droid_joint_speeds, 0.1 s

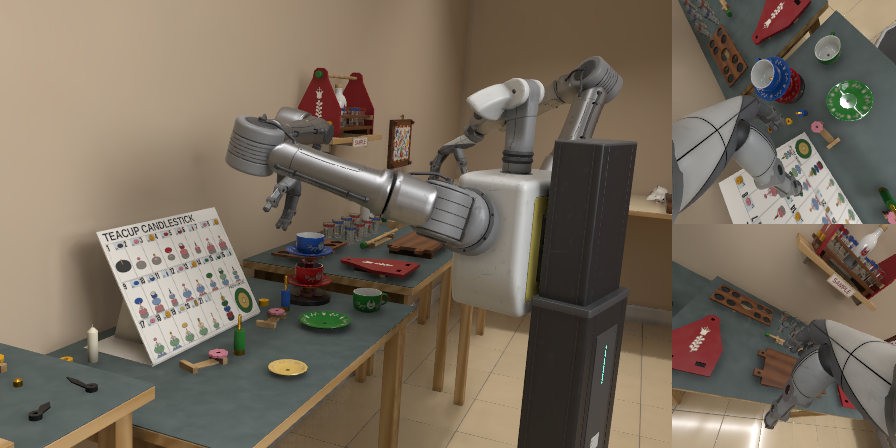R joints 7 144 -31 107 -22 29 156, 503 -487 331, 0 0 -100, 100 0 0, 104, tips 9 -10 133, 25 112 135, 7 113 135, -11 113 131. L joints 96 58 -72 111 97 -87 0, 603 167 266, 0 55 -83, -33 78 52, 89, tips 10 2 134, 26 -103 136, 6 -104 136, -11 -43 71. Torso joints 558. Base. Camera -585 1363 570, 63 -76 -19, -76 -65 5

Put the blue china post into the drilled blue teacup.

[0.00, 0.00, 0.00, 0.00, 0.00, 0.00, 0.00, 0.00, 0.000, 0.000, 0.000, 0.000, 0.000, 0.000, 0.000, 0.000, 0.000, 0.000, 0.000, 0.000, -0.06, 0.07, -0.02, 0.26, -0.59, 0.25, 1.43, 0.14, 0.000, 0.000, 0.000, 0.000, 0.000, 0.000, 0.000, 0.000, 0.000, 0.000, 0.000, 0.000, 0.000, 0.000, 0.000, 0.00]
